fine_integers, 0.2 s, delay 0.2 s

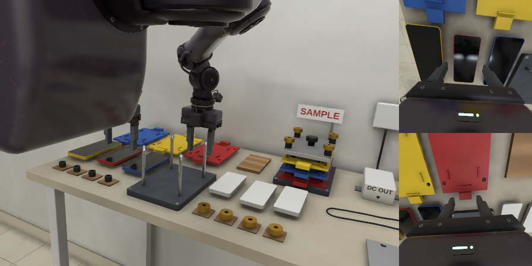R 591 21 52, 0 0 -100, 0 -100 0, 52. L 492 234 54, 0 0 -100, 1 -100 0, 84. Base. Camera -201 -371 354, 86 43 -28, 46 -89 6
59085,2057,5209,-31391,-59,-58,5205,49239,23414,5397,31413,79,-21,8400,0,0,0

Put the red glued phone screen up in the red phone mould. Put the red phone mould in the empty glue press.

59186,2091,2236,-31406,-66,-10,5205,49302,23481,2433,31417,75,-46,8400,17,0,1
